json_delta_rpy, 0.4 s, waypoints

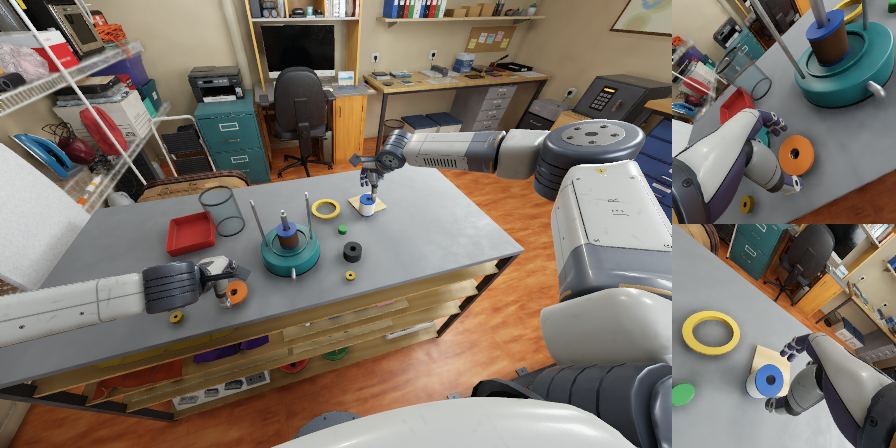R 696 -291 108, 0 0 -100, 100 -3 0, 69, tips 15 5 125, 24 89 125, 6 88 126, -10 40 66, -21 39 60. L 478 167 46, 0 -1 -100, -100 4 0, 76, tips 15 -1 124, 24 -93 126, 6 -92 125, -10 -40 59, -22 -40 54. Base. Camera 128 -21 567, 68 -18 -71, -26 -97 0

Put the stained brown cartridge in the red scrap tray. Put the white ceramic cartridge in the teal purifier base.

{"right": {"position": {"x": -0.1, "y": -0.1, "z": 0.0}, "thumb": {"thumb_x": 0.2, "thumb_y": -0.8, "thumb_z": -0.1}, "index": {"index_x": 0.0, "index_y": -0.1, "index_z": 0.0}, "middle": {"middle_x": 0.0, "middle_y": -0.1, "middle_z": 0.0}, "ring": {"ring_x": 0.0, "ring_y": -0.1, "ring_z": 0.0}, "little": {"little_x": 0.2, "little_y": 0.0, "little_z": 0.1}}, "left": {"position": {"x": 16.9, "y": -25.7, "z": 154.7}, "rotation": {"roll": 0.0, "pitch": 0.0, "yaw": -0.1}, "grip": 0.79, "thumb": {"thumb_x": 0.0, "thumb_y": -0.6, "thumb_z": 0.0}, "index": {"index_x": 0.0, "index_y": 1.0, "index_z": 0.0}, "middle": {"middle_x": -0.1, "middle_y": -0.6, "middle_z": 0.0}, "ring": {"ring_x": 0.0, "ring_y": 0.0, "ring_z": 5.8}, "little": {"little_x": 0.8, "little_y": 1.4, "little_z": 5.1}}}
